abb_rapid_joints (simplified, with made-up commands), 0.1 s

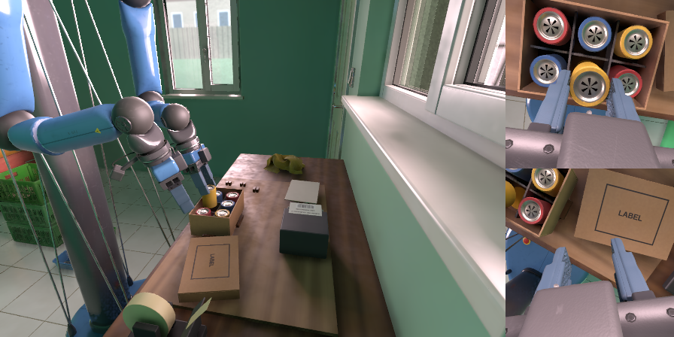R joints 1 -20 124 13 -89 -40, 368 -173 970, 26 22 -94, 64 -77 0, 46. L joints -47 -9 106 -15 -84 47, 360 -2 923, 34 0 -94, 0 -100 0, 42. Torso joints 830. Base. Camera 643 -684 1282, -19 90 -38, 98 20 -1
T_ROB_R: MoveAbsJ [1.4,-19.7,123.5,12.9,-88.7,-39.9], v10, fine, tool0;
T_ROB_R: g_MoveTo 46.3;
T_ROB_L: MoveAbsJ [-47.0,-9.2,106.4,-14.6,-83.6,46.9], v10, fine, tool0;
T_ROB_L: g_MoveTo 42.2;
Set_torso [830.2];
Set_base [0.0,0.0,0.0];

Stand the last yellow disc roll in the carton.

T_ROB_L: MoveAbsJ [-47.0,-9.2,101.8,-14.8,-79.1,48.1], v200, fine, tool0;
T_ROB_L: g_MoveTo 33.3;
Set_base [-0.1,0.0,0.0];
